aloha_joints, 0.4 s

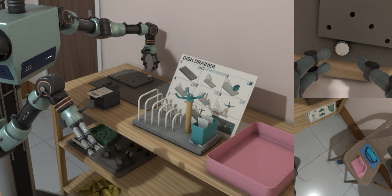R joints 8 14 137 6 -104 62, 504 -285 992, 65 -9 -75, 41 -79 45, 126, tips 0 -75 146, 12 74 147, -12 74 147. L joints 19 68 36 61 -85 -68, 327 789 858, 0 0 -100, -95 32 0, 38, tips 0 28 145, 12 -27 147, -12 -27 147. Torso joints 691. Base. Camera 952 -1102 1606, -29 85 -43, 94 33 1
[0.339, 1.186, 0.631, 1.071, -1.477, -1.181, 0.30, 0.000, 0.028, 0.145, 0.012, -0.027, 0.147, -0.012, -0.027, 0.147, 0.134, 0.239, 2.387, 0.110, -1.807, 1.074, 1.00, 0.000, -0.075, 0.146, 0.012, 0.074, 0.147, -0.012, 0.074, 0.147, 0.691, 0.000, 0.000, 0.000]

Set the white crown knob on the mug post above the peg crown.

[0.491, 1.093, 0.434, 0.920, -1.401, -1.147, 0.30, 0.000, 0.028, 0.145, 0.012, -0.026, 0.146, -0.012, -0.026, 0.147, 0.133, 0.240, 2.387, 0.110, -1.806, 1.075, 1.00, 0.000, -0.075, 0.146, 0.012, 0.074, 0.147, -0.012, 0.074, 0.147, 0.691, 0.000, 0.000, 0.000]
